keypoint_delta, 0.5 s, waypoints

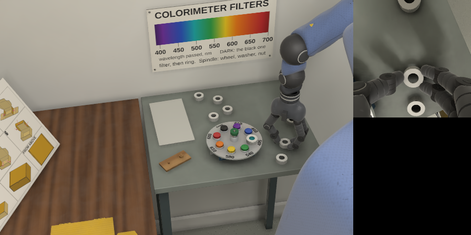R 298 1197 1295, 0 100 0, 90 0 -43, 27, tips 0 -25 176, 15 24 178, -15 24 178. Camera 1226, -3 64 77, 100 5 0

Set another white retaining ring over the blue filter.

R429446515510500485489499514t500508498i500494498m500493498
